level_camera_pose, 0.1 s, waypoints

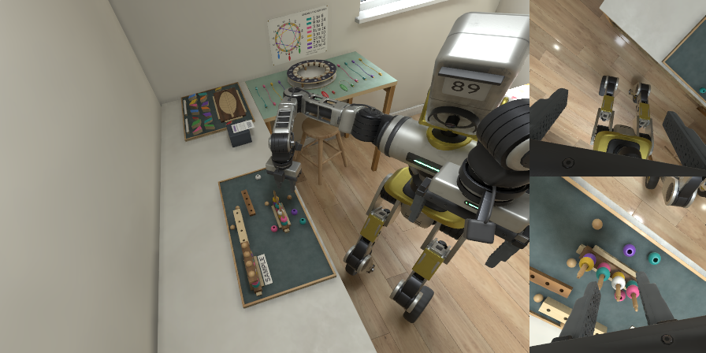R -31 727 629, -1 100 0, 89 1 -46, 42. L 248 425 228, 0 100 0, -67 0 74, 110. Base. Camera 891, -11 72 69, 99 15 0
R492682407499600500589501454042 L562606307500600500433500574110 B500500500

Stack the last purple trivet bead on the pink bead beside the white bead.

R497700405500600500567500426042
